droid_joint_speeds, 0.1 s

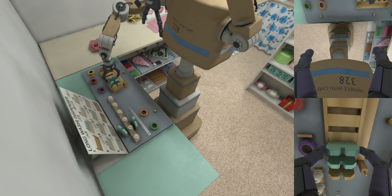R joints 87 11 -124 54 -61 16 -41, 479 -245 877, -1 -4 -100, -100 0 1, 66, tips 0 -42 146, 0 40 147. L joints 162 -19 -123 78 -21 75 -52, 279 -54 1279, 0 0 -100, 0 -100 0, 126, tips 0 75 146, 0 -74 147. Torso joints 592. Base. Camera 717 543 1675, -34 -50 -80, -83 56 0

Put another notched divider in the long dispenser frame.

[-0.06, -0.05, -0.03, -0.10, 0.03, 0.02, -0.02, 0.60, 0.000, 0.000, 0.000, 0.000, 0.000, 0.000, 0.00, 0.00, 0.00, 0.00, 0.00, 0.00, 0.00, 0.00, 0.000, 0.000, 0.000, 0.000, 0.000, 0.000, 0.000, 0.000, 0.000, 0.00]
